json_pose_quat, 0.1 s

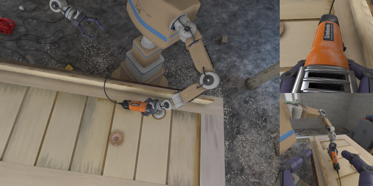R 434 9 1317, -40 88 -27, 90 42 6, 64, tips 0 -41 146, 0 40 146. L 373 412 904, 39 -45 -80, -73 -69 4, 50, tips 0 35 145, 0 -32 147. Camera 747 646 2216, -30 -24 -93, -79 60 10
{"right": {"position": [0.434, 0.009, 1.317], "rotation": [0.498, -0.412, -0.681, -0.343], "gripper": 0.064, "thumb": [0.000, -0.041, 0.146], "index": [0.000, 0.040, 0.146]}, "left": {"position": [0.373, 0.412, 0.904], "rotation": [0.140, 0.875, -0.370, 0.280], "gripper": 0.050, "thumb": [0.000, 0.035, 0.145], "index": [0.000, -0.032, 0.147]}}

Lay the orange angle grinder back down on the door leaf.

{"right": {"position": [0.433, 0.009, 1.317], "gripper": 0.065}, "left": {"position": [0.371, 0.411, 0.904], "rotation": [0.144, 0.874, -0.366, 0.286], "gripper": 0.035, "thumb": [0.000, 0.000, 0.132], "index": [0.000, 0.019, 0.120]}}
